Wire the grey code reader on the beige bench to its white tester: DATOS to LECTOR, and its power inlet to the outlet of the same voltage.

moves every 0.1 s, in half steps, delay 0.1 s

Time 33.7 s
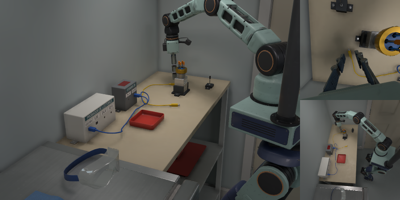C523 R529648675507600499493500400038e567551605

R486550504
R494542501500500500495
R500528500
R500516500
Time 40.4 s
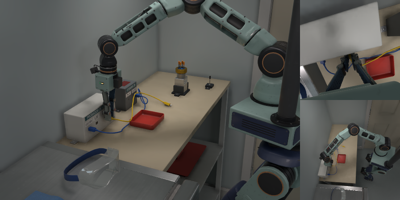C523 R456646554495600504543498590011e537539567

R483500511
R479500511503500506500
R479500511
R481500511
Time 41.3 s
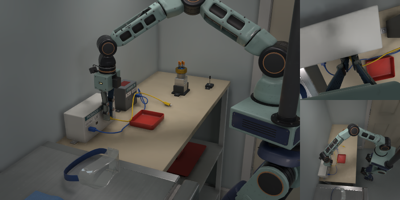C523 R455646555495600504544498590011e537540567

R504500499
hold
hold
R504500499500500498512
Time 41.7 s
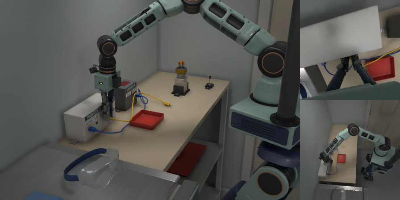C523 R455646555494600504543498590011e537539567

hold
hold
hold
R506490497500500500503
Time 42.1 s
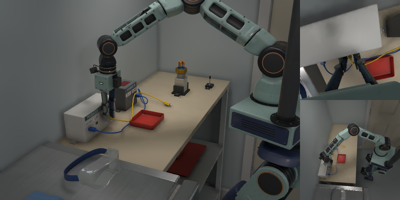C523 R456646555495600504543498590023e537539567

R515470494
R530456498501490506504
R544454510504472514500e563436519
R550464527511458519504e578432523
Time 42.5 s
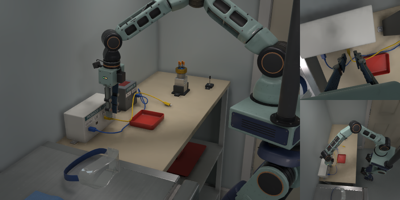C523 R462639555490599505535498594030e545530568

R550480541516448524500e582436518
R547492546520442523500e578444511
R546496550524442523500e571452504
R546500550527440518504e562460497
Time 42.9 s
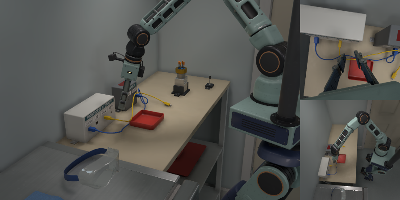C523 R472636564469594511495486599034e562517570

R546500550530442512500e551466491
R546500552533442505500e545472487
R548502554535442501500e539476488
R550502553534442497500
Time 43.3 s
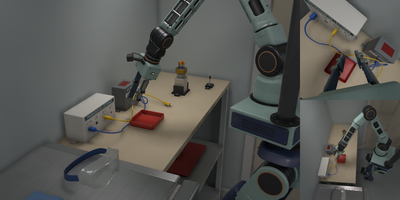C523 R483636575457589517455463581038e573510568

R550502553535444491500
R549500556536444487500
R548502554534444483500
R550502553530444482500
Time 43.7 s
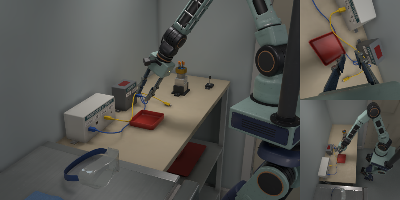C523 R494636587457588521423452543038e580508568

R552502553527440480500e550506541
R548502552521442481500e569520569
R545502548514444484500e587540595
R543502544506444485500e603564610
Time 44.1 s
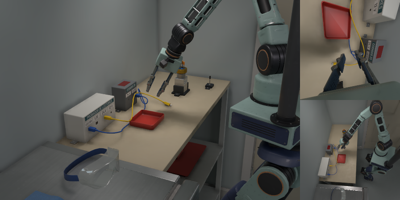C523 R504637598461590518408460499038e594512581

R543500546500444486500e616592616
R543500548494440489500e612608605
R545502546489438494500e600620589
R545504544483436496500
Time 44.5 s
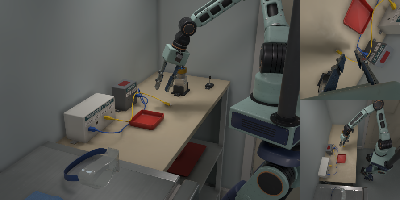C523 R514637608465594498414467460038e618534603

R540510539480438499500e556632563
R535516531478442503500e530624550
R525526521484454504500e507594533
R514532510490468503500
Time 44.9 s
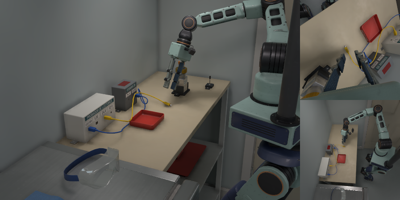C523 R521639614470591473434460437038e626555612

R502528500494482501500
R497520496
R497512496
R500506498
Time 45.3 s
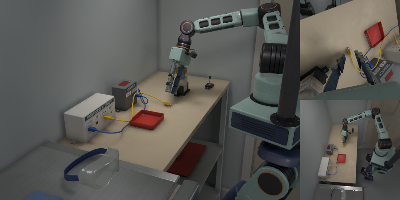C523 R522644614473590466442456431038e624564616

R500504498
hold
hold
hold
R490520501500498502491
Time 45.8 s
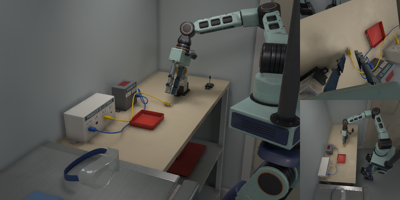C523 R522645614473590466442457431038e624564616

R482542499500498502484
R481548495
R487540492500498500488
R493528493
